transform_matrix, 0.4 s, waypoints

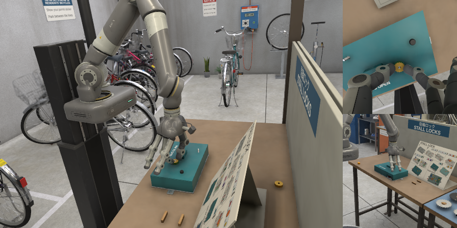R 457 -54 84, -2 -6 -100, -30 -95 6, 17, tips 0 -22 176, 30 116 164, 0 18 177, -30 112 167. Base. Camera 874 -759 599, -47 80 -38, 88 47 -10
matrix: 0.952 -0.304 -0.016 0.457 -0.305 -0.950 -0.063 -0.054 0.004 0.064 -0.998 0.084; gripper: 0.017; thumb: 0.000 -0.022 0.176; index: 0.030 0.116 0.164; middle: 0.000 0.018 0.177; ring: -0.030 0.112 0.167
base: 0.000 0.000 0.000

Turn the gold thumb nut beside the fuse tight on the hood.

matrix: 0.318 -0.946 -0.065 0.457 -0.948 -0.317 -0.027 -0.054 0.005 0.070 -0.998 0.082; gripper: 0.000; thumb: 0.000 -0.017 0.174; middle: 0.000 0.013 0.176; ring: -0.030 0.112 0.166
